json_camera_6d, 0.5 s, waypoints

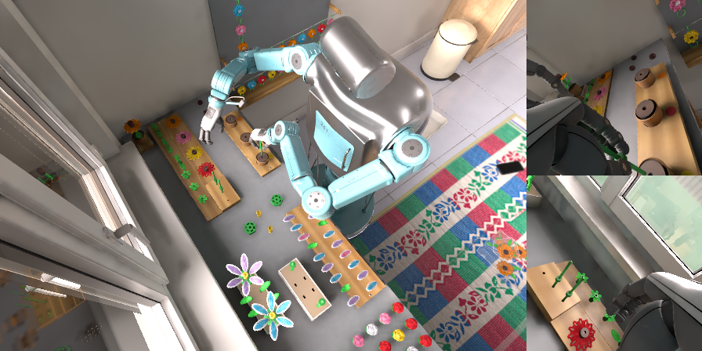R -188 -155 1273, 4 47 88, -66 68 -33, 52, tips 15 13 125, 24 80 125, 7 81 125. L -7 -118 1320, 1 45 89, 90 38 -20, 6, tips 15 -36 124, 24 -56 126, 7 -59 125. Base. Camera 1248, -3 -47 -88
{"right": {"position": [-0.188, -0.155, 1.273], "rotation": [0.754, 0.566, -0.335, -0.656, 0.680, -0.328], "gripper": 0.052, "thumb": [0.015, 0.013, 0.125], "index": [0.024, 0.080, 0.125], "middle": [0.007, 0.081, 0.125]}, "left": {"position": [-0.007, -0.118, 1.320], "rotation": [0.426, -0.810, 0.402, 0.905, 0.378, -0.197], "gripper": 0.006, "thumb": [0.015, -0.036, 0.124], "index": [0.024, -0.056, 0.126], "middle": [0.007, -0.059, 0.125]}, "base": [0.000, 0.000, 0.000]}

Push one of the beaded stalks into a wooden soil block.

{"right": {"position": [-0.188, -0.155, 1.273], "rotation": [0.754, 0.566, -0.335, -0.656, 0.680, -0.328], "gripper": 0.052, "thumb": [0.015, 0.013, 0.125], "index": [0.024, 0.080, 0.125], "middle": [0.007, 0.080, 0.125]}, "left": {"position": [-0.003, -0.110, 1.335], "rotation": [0.430, -0.813, 0.392, 0.903, 0.395, -0.170], "gripper": 0.000, "thumb": [0.015, -0.043, 0.122], "index": [0.023, -0.052, 0.124], "middle": [0.006, -0.056, 0.124]}, "base": [0.000, 0.000, 0.000]}
